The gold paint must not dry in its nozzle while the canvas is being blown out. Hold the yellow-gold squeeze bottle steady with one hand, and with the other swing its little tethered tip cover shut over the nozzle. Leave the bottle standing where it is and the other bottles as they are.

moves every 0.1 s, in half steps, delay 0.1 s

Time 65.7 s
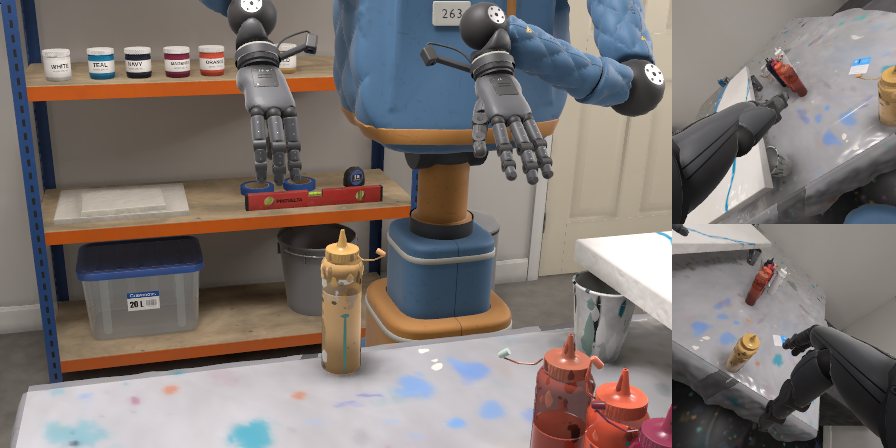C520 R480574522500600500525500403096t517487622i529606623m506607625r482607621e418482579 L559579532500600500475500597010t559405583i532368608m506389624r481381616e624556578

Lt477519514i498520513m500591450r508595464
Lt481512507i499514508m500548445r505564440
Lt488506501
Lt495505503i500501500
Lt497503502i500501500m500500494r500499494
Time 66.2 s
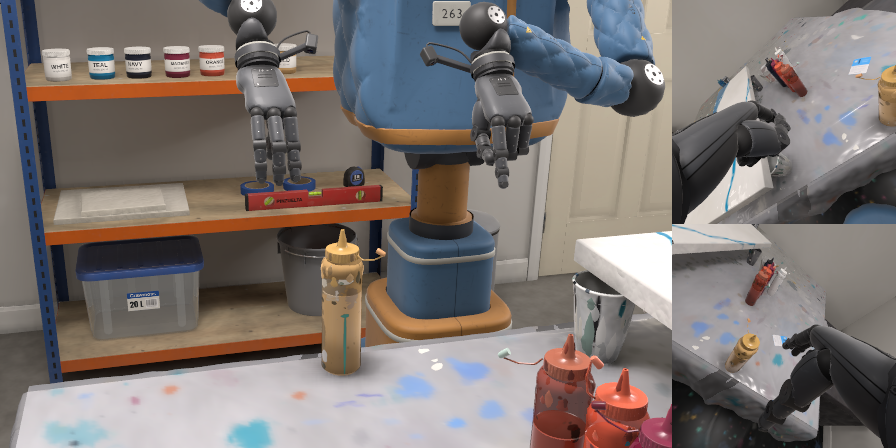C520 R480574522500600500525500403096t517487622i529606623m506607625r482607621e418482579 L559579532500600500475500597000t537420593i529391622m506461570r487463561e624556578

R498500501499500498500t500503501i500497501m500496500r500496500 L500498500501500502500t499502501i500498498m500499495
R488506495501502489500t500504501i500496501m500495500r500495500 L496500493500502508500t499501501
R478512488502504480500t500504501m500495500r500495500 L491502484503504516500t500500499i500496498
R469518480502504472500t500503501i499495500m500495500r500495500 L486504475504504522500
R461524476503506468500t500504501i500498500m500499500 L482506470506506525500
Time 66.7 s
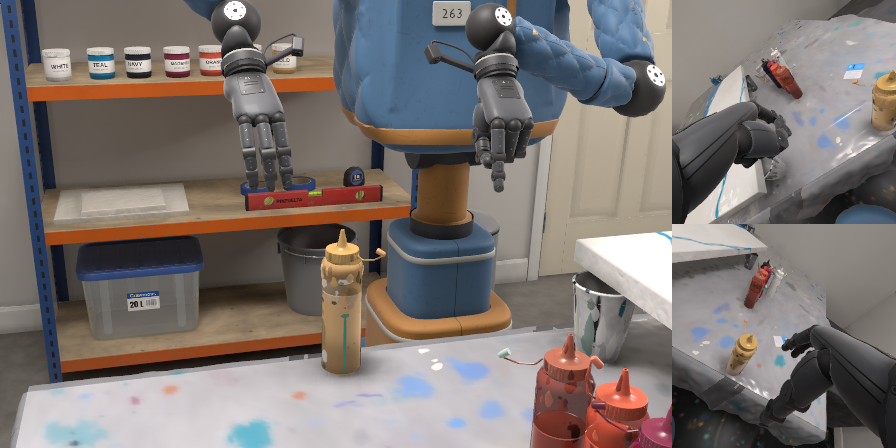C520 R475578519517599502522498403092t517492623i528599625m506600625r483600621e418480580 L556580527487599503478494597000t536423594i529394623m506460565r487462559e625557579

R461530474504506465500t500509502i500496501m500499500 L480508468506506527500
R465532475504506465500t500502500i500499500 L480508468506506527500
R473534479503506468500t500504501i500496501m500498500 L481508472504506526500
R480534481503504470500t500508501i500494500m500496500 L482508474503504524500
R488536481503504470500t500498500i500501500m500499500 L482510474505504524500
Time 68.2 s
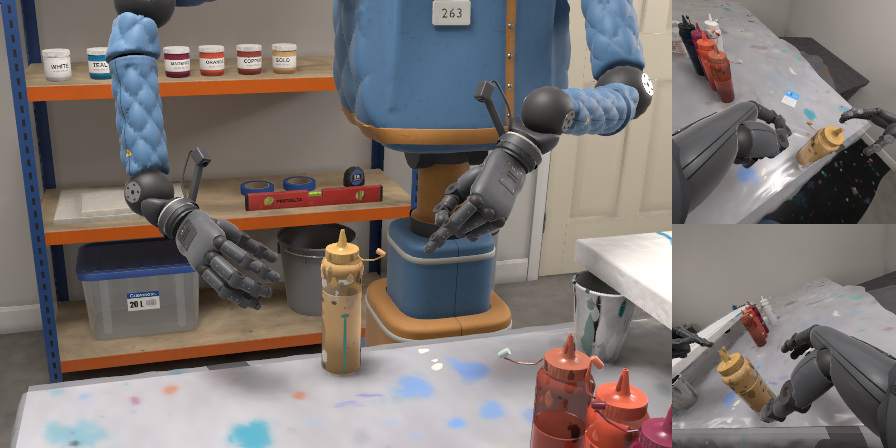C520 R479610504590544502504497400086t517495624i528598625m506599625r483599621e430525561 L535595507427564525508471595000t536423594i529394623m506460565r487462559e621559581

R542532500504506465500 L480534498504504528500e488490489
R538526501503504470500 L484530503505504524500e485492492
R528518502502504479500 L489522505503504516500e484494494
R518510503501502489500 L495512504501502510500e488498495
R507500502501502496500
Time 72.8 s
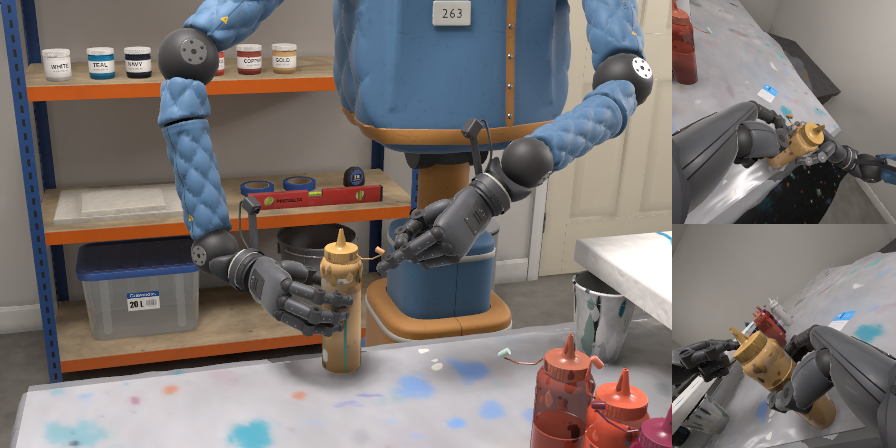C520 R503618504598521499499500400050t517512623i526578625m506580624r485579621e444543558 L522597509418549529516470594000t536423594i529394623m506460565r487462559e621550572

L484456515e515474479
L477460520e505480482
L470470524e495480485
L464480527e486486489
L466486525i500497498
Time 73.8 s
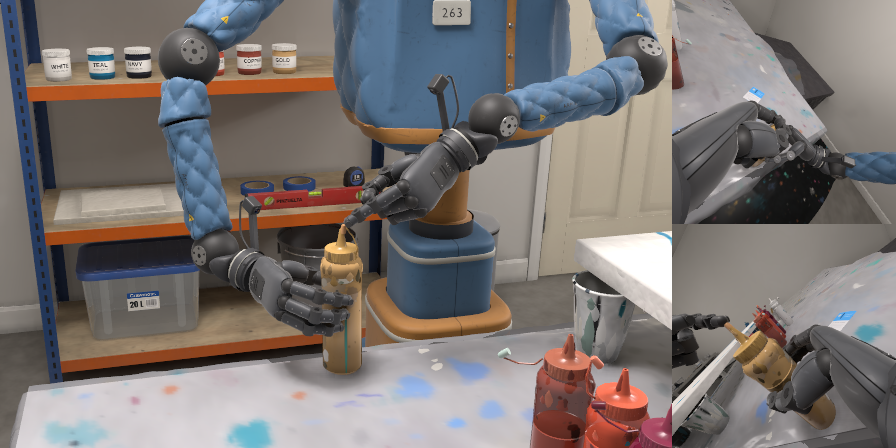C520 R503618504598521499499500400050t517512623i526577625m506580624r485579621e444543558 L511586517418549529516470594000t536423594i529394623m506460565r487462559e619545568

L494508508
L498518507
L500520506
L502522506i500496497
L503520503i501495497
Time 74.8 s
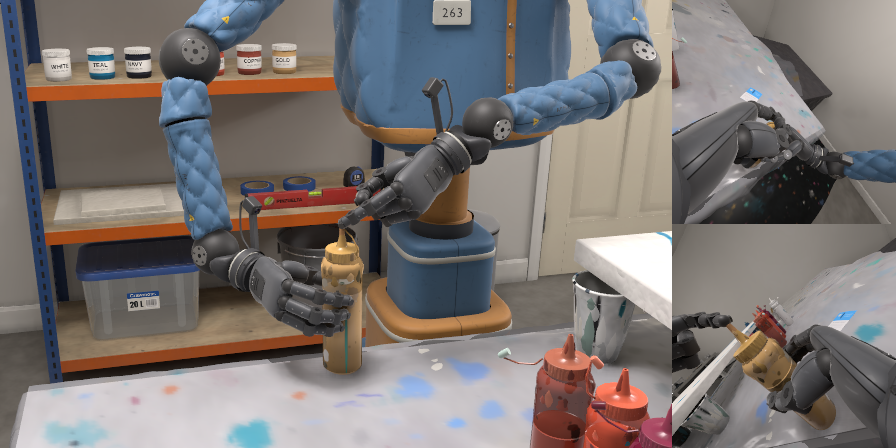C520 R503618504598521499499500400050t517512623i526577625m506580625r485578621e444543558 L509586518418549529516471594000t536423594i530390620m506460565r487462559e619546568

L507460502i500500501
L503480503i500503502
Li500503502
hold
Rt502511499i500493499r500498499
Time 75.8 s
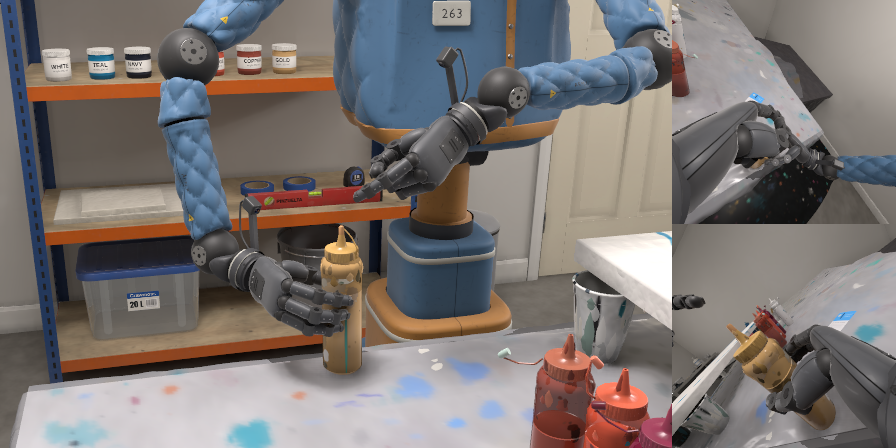C520 R503618504598521499499500400054t517510623i526579625m506581625r485579621e444543558 L516576516418549529516470594000t536423594i530390621m506460565r487462559e627542566

Rt500497500i500503500m500504500r500504500 L551476495
Rt500491500i501510500m500509500r499510500 L553476495
Rt500487500i501515500m500513500r499514500 L554476492
Rt500484500i502518500m500516500r499514500 L546480494
Rt500485498i501514499m500517500r499516500 L535486498e527482498
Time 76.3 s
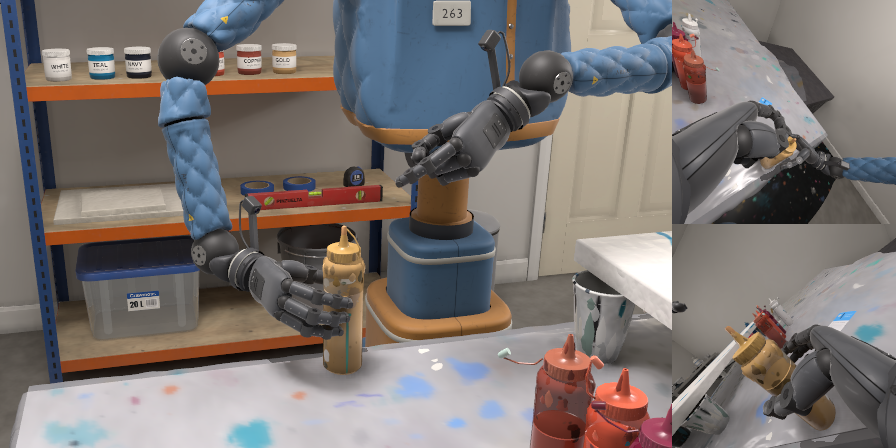C520 R503618504598521499499500400083t516496624i528596625m506595625r483594621e444543558 L530571514418549529516470594000t536423594i530390621m506460565r487462559e639539567

R490494503i501508499r499510500 L519490501
R476492503i500505499r499507500
R453484504r500504500
R432472504
R424460504
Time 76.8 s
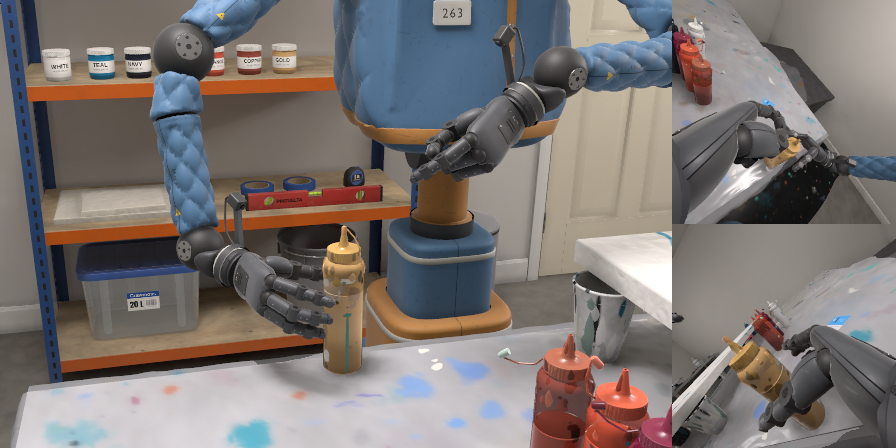C520 R493615504598521499499500400096t516487622i529604624m506607625r482607621e440539559 L532570514418549530516470594000t536423594i530390621m506460565r487462559e641537566

R425450502
R440446503
R459448502
R478462503
R492480502
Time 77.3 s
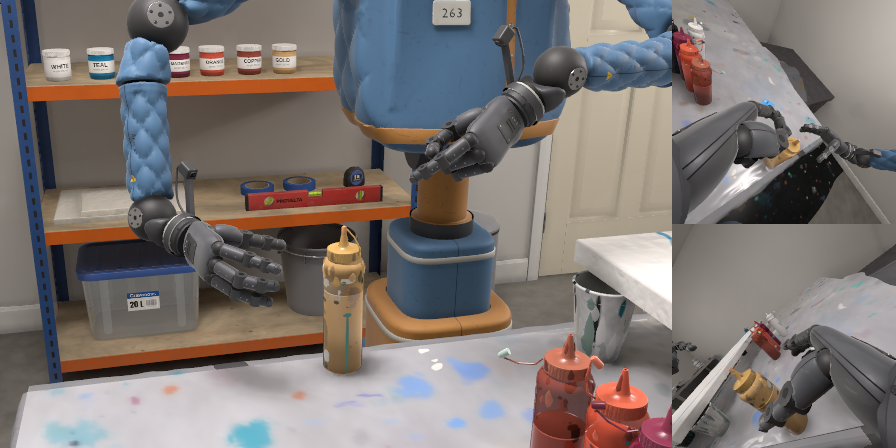C520 R478603504598521499499500400096t516487622i529604624m506607625r482607621e431528562 L532570514418549530516470594000t536423594i530390621m506460565r487462559e641537566

hold
hold
hold
hold
hold
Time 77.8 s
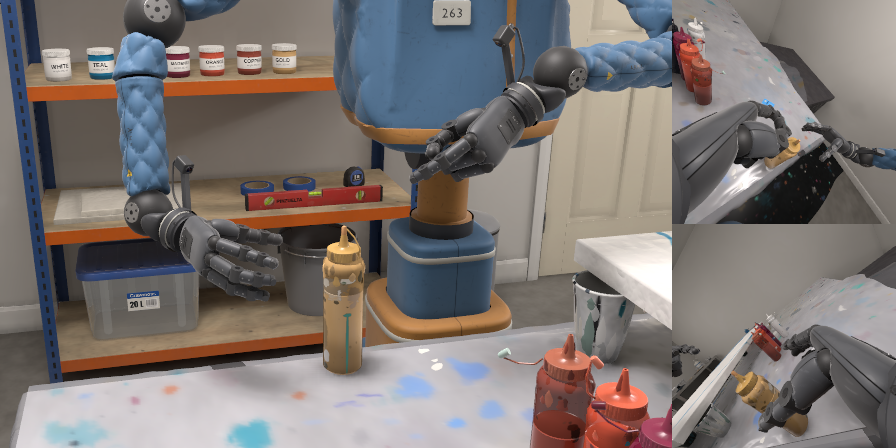C520 R478603504598521499499500400096t516487622i529604624m506607625r482607621e431528562 L532570514418549530516470594000t536423594i530390621m506460565r487462559e641537566

hold
hold
hold
hold
hold
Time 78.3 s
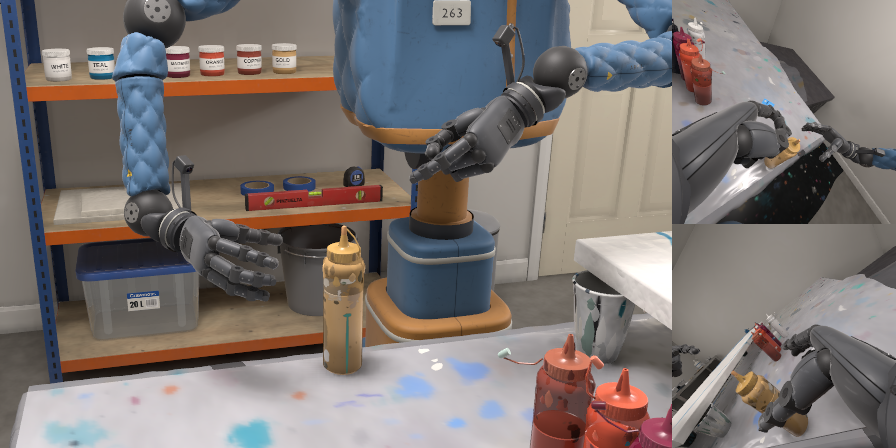C520 R478603504598521499499500400096t516487622i529604624m506607625r482607621e431528562 L532570514418549530516470594000t536423594i530390621m506460565r487462559e641537566

done
